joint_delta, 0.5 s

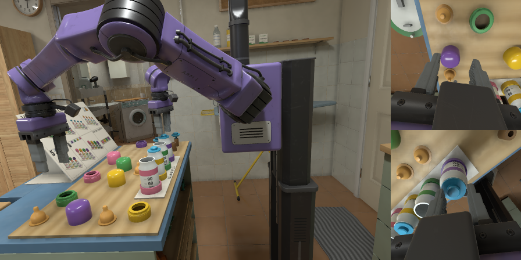R joints 136 34 60 127 97 82 -96, 357 -85 145, 1 0 -100, -50 -86 0, 36. L joints 133 39 41 86 -29 -92 42, 561 280 161, 0 0 -100, -24 -97 0, 50. Torso joints 730. Base. Camera 137 784 344, 10 -97 -23, -99 -8 -8

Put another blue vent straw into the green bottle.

R604718352583409577445505 L500501500500500500500500 B500500500
